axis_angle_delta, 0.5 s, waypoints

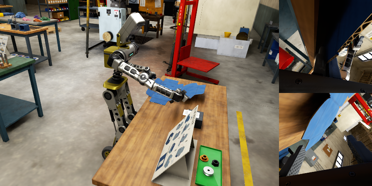R 636 -110 115, 14 95 -29, -85 27 45, 85. L 312 144 30, 62 -71 -33, 46 -1 89, 3. Base. Camera 766 -1634 887, -29 84 -47, 94 34 4

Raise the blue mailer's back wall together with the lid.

right position: 0.1 -0.1 0.0; rotation: -0.77 0.62 -0.15 0.1
left position: -1.2 0.2 -0.1; rotation: 0.01 0.18 -0.98 3.6; gripper: 0.0
base: 0.0 0.0 0.0
